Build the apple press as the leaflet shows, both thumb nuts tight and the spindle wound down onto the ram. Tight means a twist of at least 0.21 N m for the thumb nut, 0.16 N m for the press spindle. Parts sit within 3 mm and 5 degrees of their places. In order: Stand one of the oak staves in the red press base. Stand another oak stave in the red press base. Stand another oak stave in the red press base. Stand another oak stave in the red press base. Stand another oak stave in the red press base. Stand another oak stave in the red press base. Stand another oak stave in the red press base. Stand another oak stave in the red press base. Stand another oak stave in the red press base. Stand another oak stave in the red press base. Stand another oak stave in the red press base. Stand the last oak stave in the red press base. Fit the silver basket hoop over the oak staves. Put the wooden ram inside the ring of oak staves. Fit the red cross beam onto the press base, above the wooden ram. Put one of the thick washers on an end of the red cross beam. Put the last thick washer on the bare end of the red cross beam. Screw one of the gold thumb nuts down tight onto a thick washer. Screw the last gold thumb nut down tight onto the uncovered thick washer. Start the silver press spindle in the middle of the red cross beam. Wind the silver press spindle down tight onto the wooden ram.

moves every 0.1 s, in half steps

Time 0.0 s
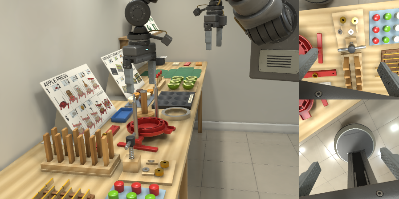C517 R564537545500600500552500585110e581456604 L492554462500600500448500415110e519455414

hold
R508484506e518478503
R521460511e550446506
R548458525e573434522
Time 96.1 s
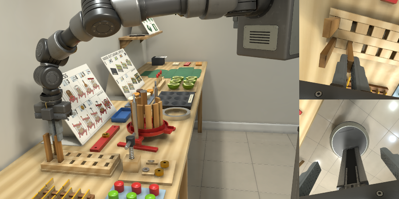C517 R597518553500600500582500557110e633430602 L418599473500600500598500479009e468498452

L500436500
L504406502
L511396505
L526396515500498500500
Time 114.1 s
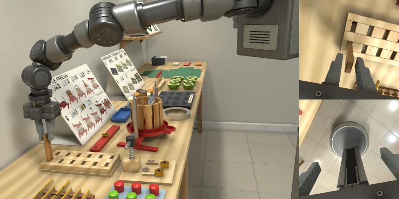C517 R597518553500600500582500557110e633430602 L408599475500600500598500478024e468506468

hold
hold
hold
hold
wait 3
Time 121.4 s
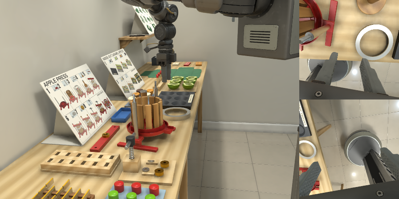C517 R614516605500600499599500486110e675432613 L517577571500600499540501592042e488479523

R506526527503512499500 L526606541e534572552
R501510507 L518610529
L512614518
L508614512
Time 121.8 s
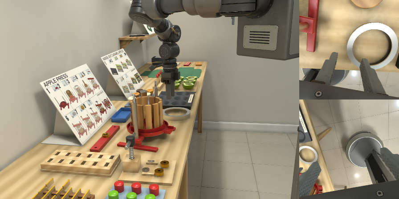C517 R615518607500600500598500482110e675435614 L520600577500600499540501592042e495495532

L504600506
L501578503
L498546499
hold
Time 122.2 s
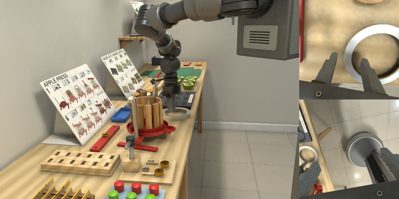C517 R615518607500600500598500482110e675434614 L521614578500600499540501592042e499507534

hold
hold
hold
hold
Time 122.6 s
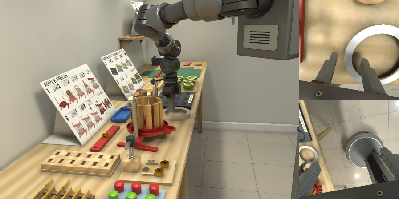C517 R615518607500600500598500482110e675434614 L521614577500600500540500592042e499507534

hold
R498498499 L500500500
hold
hold
hold
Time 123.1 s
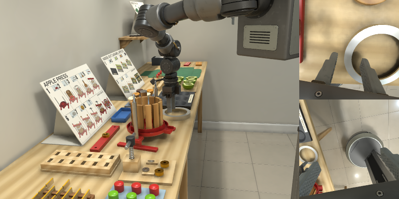C517 R614518607500600500598500482110e675434614 L521614577500600500540500592042e499507534

L500522500
L501542498
L501552498
L500546500
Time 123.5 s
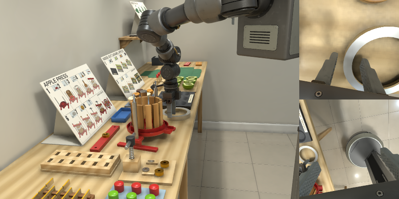C517 R614518607500600500598500482110e675434614 L521622578500600500540500592042e501512534

L501528498
L501510498
L500500500
L500500500500500500460
